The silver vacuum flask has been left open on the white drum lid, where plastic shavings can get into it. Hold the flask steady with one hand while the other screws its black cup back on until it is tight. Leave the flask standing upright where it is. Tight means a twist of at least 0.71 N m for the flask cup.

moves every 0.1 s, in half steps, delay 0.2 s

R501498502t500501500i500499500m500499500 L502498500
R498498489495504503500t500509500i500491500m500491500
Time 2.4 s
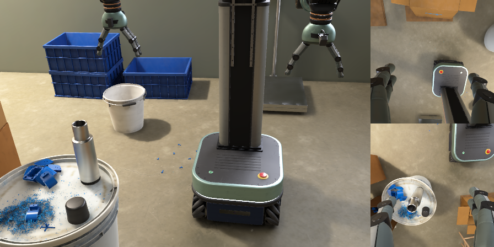C530 R436612582500600500599500483126t500425646i512574647m488574647e418516650 L594612520501600500401501516126t500575645i512426647m488426647e607572596

R492498471490508506500t500512500i500488500m500488500
R487498450486514509500t500511500i500489500m500489500 L501500502
R481500432478518513500t500504501i500500501m500500501
R480502421476520515500t500509502i500493501m500493501
R478502419476522515500t500499499i500497499m500497499
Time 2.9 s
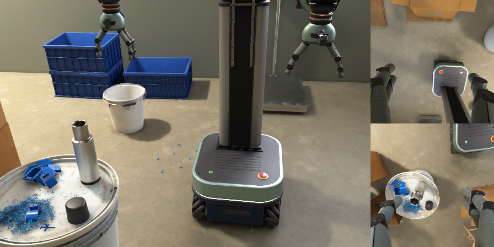C530 R432613572494599490597504474107t500437646i512562647m488562647e425530653 L594612520501600500401501516126t500575645i512426647m488426647e607572596

R480502419476522515500t500500499i500499499m500499499
R479502417474522516500t500498499i500502499m500502499
R478500419474522516500t500511501i500493501m500493501
R478500419474522516500t500501500i500499500m500499500
R479502417474522516500t500506500i500495500m500495500 L501498502
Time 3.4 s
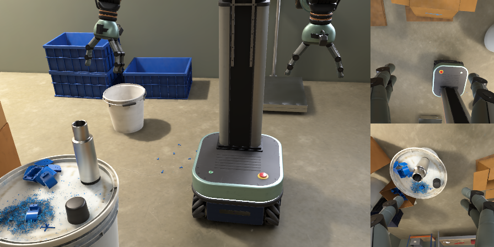C530 R426614549477593471588508454101t500440646i512559647m488559647e441553645 L594612520501600500401501516126t500575645i512426647m488426647e607572596

R478502419475522517500t500496499i500503499m500503499
R478502419475522517500t500497499
R479502417474522516500
R478502419474522516500
R476502418474522516500
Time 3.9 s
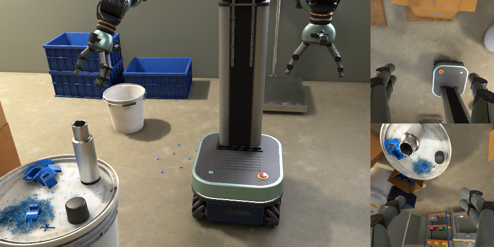C530 R419614526457580459576507435100t500441646i512558647m488558647e457565629 L594612520501600500401501516126t500575645i512426647m488426647e607572596

R479502425476520515500
R483500434480518514500
R485500451483514510500
R489500467488510507500
R493498484
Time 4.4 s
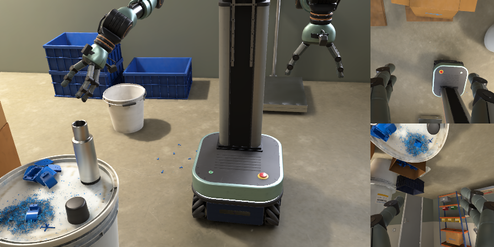C530 R413615507440565453562501422101t500440646i512559647m488559647e468567611 L594612520501600500401501516126t500575645i512426647m488426647e607572596

R499498496498502501500
hold
R501498502
hold
hold
hold
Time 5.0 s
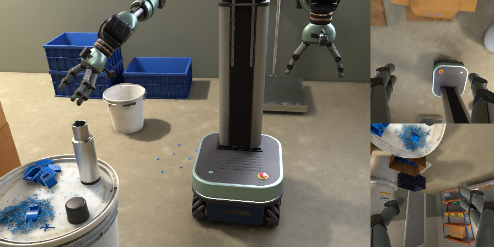C530 R412615504438563453561500420101t500440646i512559647m488559647e469567608 L594612520501600500401501516126t500575645i512426647m488426647e607572596

R501494502
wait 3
R501500502 L501500502
R501506502e500506500 L501506502e500506498
R501512502e500516500 L501514502e500516498
R500518502e498522500 L501520502e500522498
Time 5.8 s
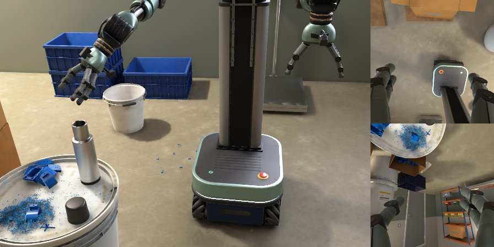C530 R412616505438563453561500420101t500440646i512559647m488559647e469567608 L594613520501600500401501516126t500575645i512426647m488426647e607573597

R500524502e499528498 L500526500e500528498
R502532500e500534498 L500532500e499534498
R502540500e500540498 L500538502e500540498
R502544500e500542498 L501544502e500542500
R500548502e500542498 L501550502e502542500
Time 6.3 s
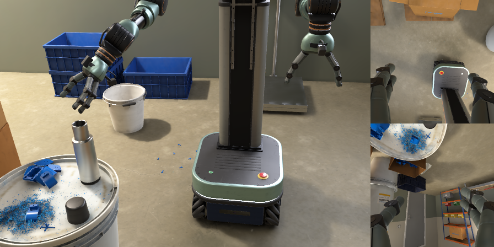C530 R412624505438563453561500420101t500440646i512559647m488559647e469576608 L594622520501600500401501516126t500575645i512426647m488426647e607581596

R501546502e500542498 L501550502e500542500
R501542502e500540498 L502544500e500540498
R501540502e500540498 L500540502e500540498
R500534502e498540500 L500534502e500540498
R500536502e498542500 L500536502e500542498
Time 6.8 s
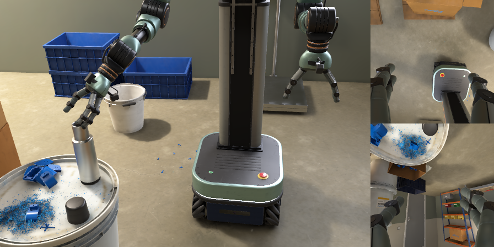C530 R412637505438563453561500420101t500440646i512559647m488559647e469587608 L594634520501600500401501516126t500575645i512426647m488426647e607592597

R500538502e500542498 L502540500e500542498
R502540500e500542498 L502542500e500542498
R502542500e500542498 L501542502e500542498
R501540502e500542498 L501540502e500542498
R500536502e500540500 L500538502e500540498
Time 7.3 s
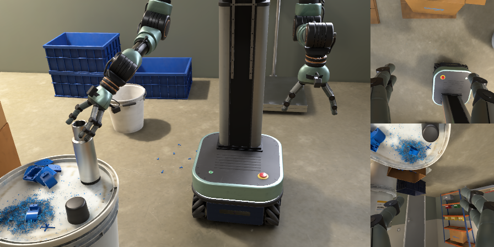C530 R412648505438563453561500420101t500440646i512559647m488559647e469599608 L594646520501600500401501516126t500575645i512426647m488426647e607604597

R500540502e500540498 L500540500e500540498
R502540500e500540498 L500540500e500540498
R502538500e500540498 L502538500e500540498
R502534500e500540500 L501536502e500540498
R500534502e500540500 L501536502e500540498
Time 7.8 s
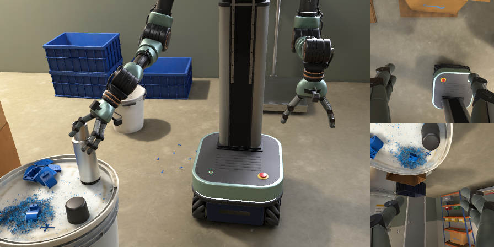C530 R412660505438563453561500420101t500440646i512559647m488559647e469610608 L594657520501600500401501516126t500575645i512426647m488426647e607615597

R500540502e500542500 L500542502e500542500
R500540502e500542500 L500540502e500542498
R502542500e500542498 L500542502e500542500
R502540500e500542500 L502540500e500542498
R502538500e500542500 L502540500e500542498
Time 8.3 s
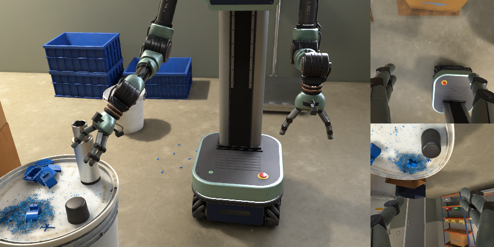C530 R412671505438563453561500420101t500440646i512559647m488559647e469621608 L594668520501600500401501516126t500575645i512426647m488426647e607626597

R500540502e500542500 L502540500e500542498
R500542502e500542500 L500542502e500542500
R500540502e500542500 L500542502e500542500
R502538500e500542500 L500540502e500542500
R502540500e500542500 L502542500e500542498
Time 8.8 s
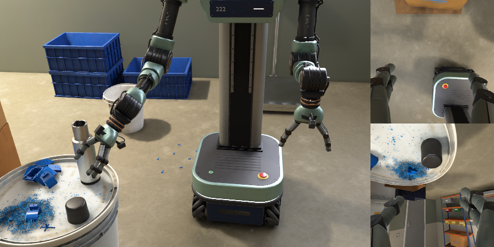C530 R412682505438563453561500420101t500440646i512559647m488559647e469632608 L594680520501600500401501516126t500575645i512426647m488426647e607638597

R502538500e500542500 L502538500e500542498
R500540502e500542500 L500542502e500542498
R500538502e500540500 L500538502e500540500
R500540502e500540500 L500540502e500540500
R502538500e500542500 L502538500e500540498
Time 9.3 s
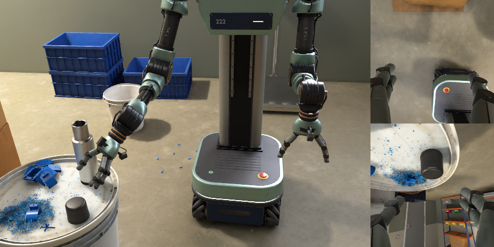C530 R412694505438563453561500420101t500440646i512559647m488559647e469644608 L594691520501600500401501516126t500575645i512426647m488426647e607649597

R502538500e500542500 L502540500e500542498
R502534500e500542500 L502536500e500542498
R500528502e498542501 L500528500e499540496
R500520502e498532501 L500520500e499532496
R500512500e500518500 L500514502e500518498
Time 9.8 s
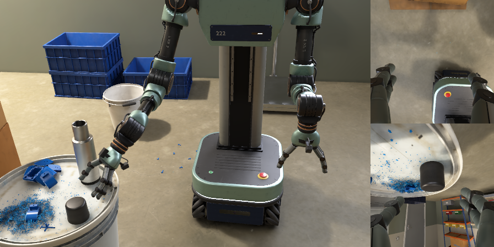C530 R412704505438563453561500420101t500440646i512559647m488559647e469655608 L594701520501600500401501516126t500575645i512426647m488426647e607660596

R502506500e500506498 Le500506500
hold
hold
hold
R492508492t500507500i500495500m500495500
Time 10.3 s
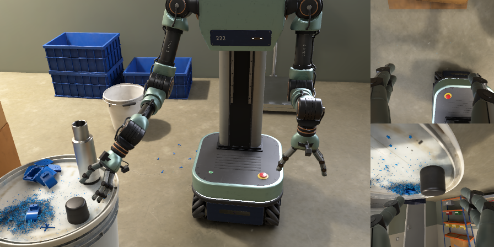C530 R412706505438563453561500420101t500440646i512559647m488559647e469658608 L594703520501600500401501516126t500575645i512426647m488426647e607663596

R479518483
R469530474i500495500m500495500
R464536469t500502500i500495500m500495500
R466536469498498500500
R471528475
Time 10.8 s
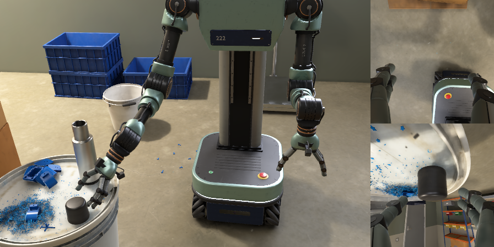C530 R407711500438563453561500420090t500447646i512554647m488554647e467655603 L594703520501600500401501516126t500575645i512426647m488426647e607663596

R479520483t500499500i500498500m500498500
R486512489t500505500i500494500m500494500
R495506495t500499500i500499500m500499500
Rt500501500i500501500m500501500
Ri500503500m500503500
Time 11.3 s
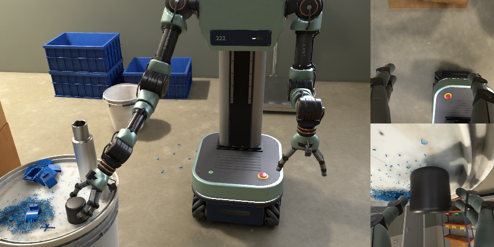C530 R401718495438563452561500421082t500449646i512548647m488548647e465648590 L594703520501600500401501516126t500575645i512426647m488426647e607663596

hold
R500498502t500504500i500495500m500495500
Rt500513500i500488500m500488500
Rt500513500i500488500m500488500
Ri500488500m500488500
Rt500493500i500501500m500499500
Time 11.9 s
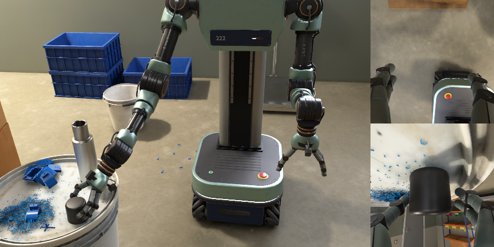C530 R401718495439563452561500421072t500455646i512543647m488543647e465648590 L594703520501600500401501516126t500575645i512426647m488426647e607663596

Rt500504499i500493499m500494499
Rt500517498i500487498m500488498
Rt500526496i500479497m500480497
Rm500481497
Rt500528495i500476496m500477496
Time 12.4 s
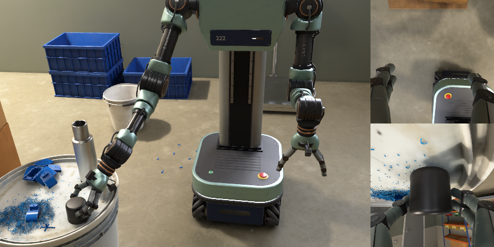C530 R401718495439563452561500421066t500455645i512540646m488538646e465648590 L594703520501600500401501516126t500575645i512426647m488426647e607663596

hold
hold
Rt500528494
R502484500
R502460500
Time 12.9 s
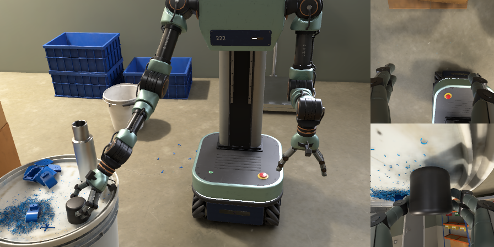C530 R401718495439563452561500421064t500456646i512539646m488537646e465648590 L594703520501600500401501516126t500575645i512426647m488426647e607663596

R499432506500502500500
R498410516
R500400525500504500500
R500400533500506500500
R499402539500506500500 L502500500
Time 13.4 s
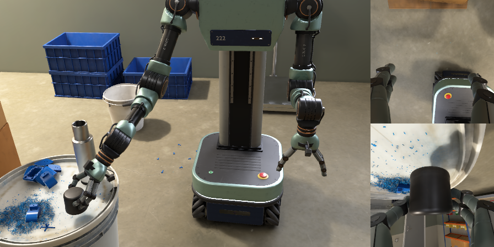C530 R401702497438563453560500420064t500456645i512539646m488537646e462652600 L594703520501600500401501516126t500575645i512426647m488426647e607663596

R498400543500506502500
R498398543500506502500
R499402541500508500500
R498402543500508500500
R498402545500508500500
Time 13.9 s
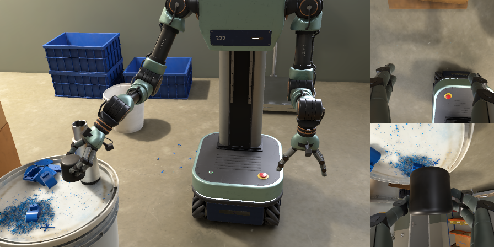C530 R401679506436563456556500417064t500456645i512539646m488537646e456652609 L594703520501600500401501516126t500575645i512426647m488426647e607663596

R498406553500508500500
R497416563500508500500
R496432579500510502500
R495458591498512501500
R495480589498510500500
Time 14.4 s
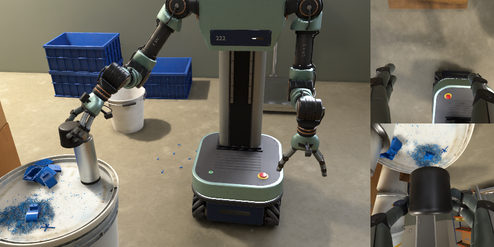C530 R400652522433563461550500413064t500456645i512539646m488537646e438643621 L594703520501600500401501516126t500575645i512426647m488426647e607663596

R496492579500508500500
R497498565500508500500
R499500547
R499498531500504498500
R501498515
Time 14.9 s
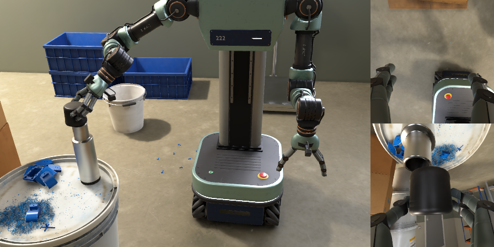C530 R400649543430562466543499410064t500456645i512539646m488537646e418613640 L594703520501600500401501516126t500575645i512426647m488426647e607663596

hold
hold
hold
R501498504
R501502506
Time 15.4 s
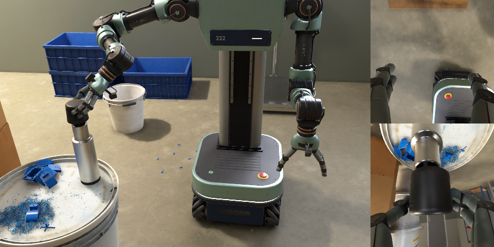C530 R399649545430563467542499409064t500456645i512539646m488537646e416606640 L594703520501600500401501516126t500575645i512426647m488426647e607663596

R501504506
R501506506
R501508504
R501508504
R501508502
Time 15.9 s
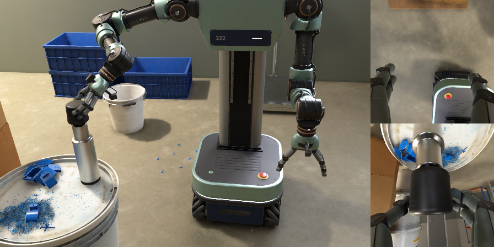C530 R399651546430563467542499409064t500456645i512539646m488537646e415605640 L594703520501600500401501516126t500575645i512426647m488426647e607663596

R501508502
R501510502
R501508502
R502508500
R500508500
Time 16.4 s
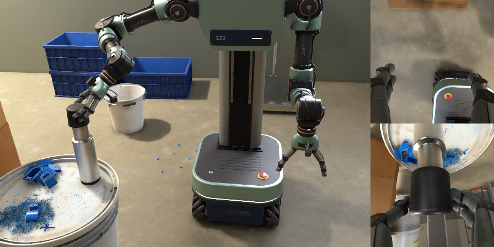C530 R399655547430563467542499409064t500456645i512539646m488537646e417611642 L594703520501600500401501516126t500575645i512426647m488426647e607663596

R500508502
R501508502
R503508503
R502508500
R502508500
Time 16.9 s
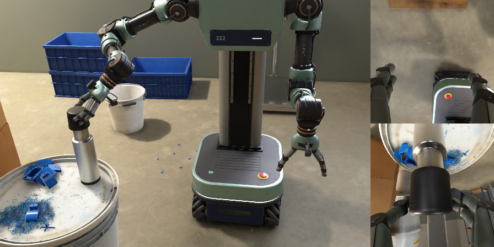C530 R399657547430563467542499409064t500456645i512539646m488537646e419615642 L594703520501600500401501516126t500575645i512426647m488426647e607663596

R501508502
R501508502
R501508502
R502508500
R502510500
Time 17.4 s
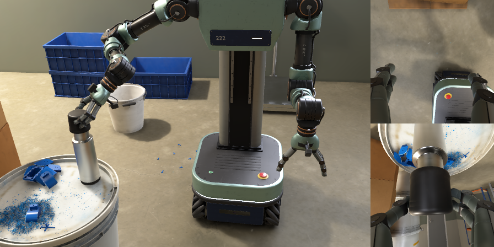C530 R399660547430563467542499409064t500456645i512539646m488537646e422620643 L594703520501600500401501516126t500575645i512426647m488426647e607663596

R501508502
R501508502
R501508502
R501508502
R501508502
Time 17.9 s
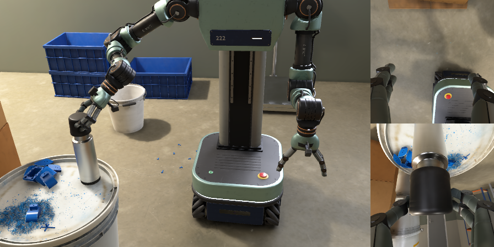C530 R399664547430563467542499409064t500456645i512539646m488537646e425625644 L594703520501600500401501516126t500575645i512426647m488426647e607663596

R500510502
R500508500
R502508500
R501506502
R501496502
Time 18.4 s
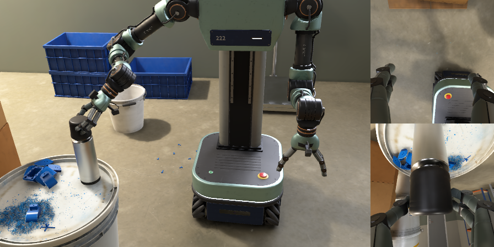C530 R399667546430563467542499409064t500456645i512539646m488537646e427629644 L594703520501600500401501516126t500575645i512426647m488426647e607663596

hold
hold
hold
hold
hold
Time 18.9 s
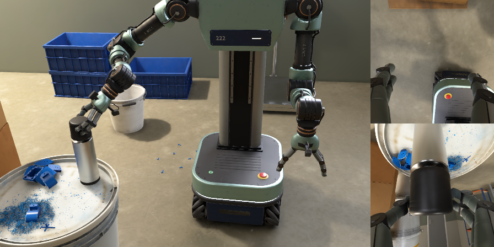C530 R399667546430563467542499409064t500456645i512539646m488537646e427629644 L594703520501600500401501516126t500575645i512426647m488426647e607663596

hold
hold
hold
hold
hold
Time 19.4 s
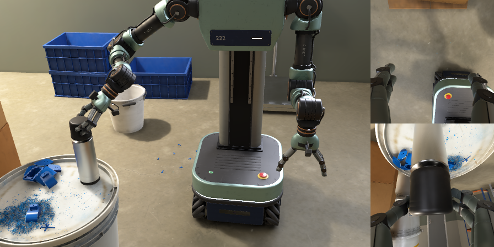C530 R399667546430563467542499409064t500456645i512539646m488537646e427629644 L594703520501600500401501516126t500575645i512426647m488426647e607663596

hold
Rt500518498i500484498m500485498
R501498502t500504500i500496500m500496500
Rt500499500i500501500m500501500
Rt500498500i500502500m500502500
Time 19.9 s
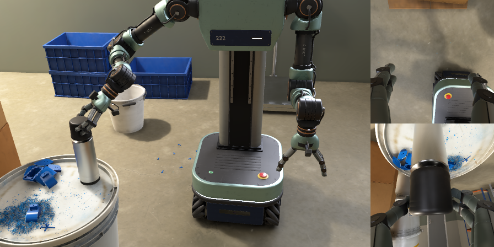C530 R399667546430563467542499409064t500456645i512539646m488537647e427629644 L594703520501600500401501516126t500575645i512426647m488426647e607663596

Rt500497500i500503500m500503500
Rt500495500i500506500m500507500
Rt500487500i500516500m500518500
Rt500489500m500521499
Rt500493500i500510500m500513499
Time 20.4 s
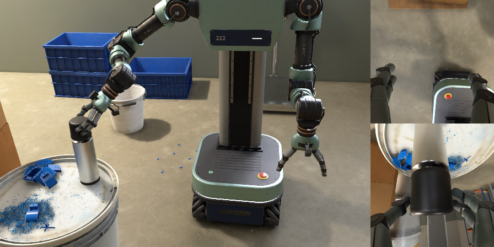C530 R399667547430563467542499409076t500451646i512545647m488543647e427629644 L594703520501600500401501516126t500575645i512426647m488426647e607663596

Rm500503500
Rm500498500
hold
R501500502500498502500
R501512502499492504500
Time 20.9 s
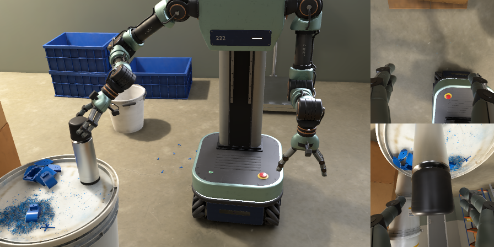C530 R399667547430563467542499409098t500442646i512557647m488558647e427629644 L594703520501600500401501516126t500575645i512426647m488426647e607663596

R501528502497488505500
R501544502494482507500
R503552505494478509500
R503554505494474509500
R503554505494474509500
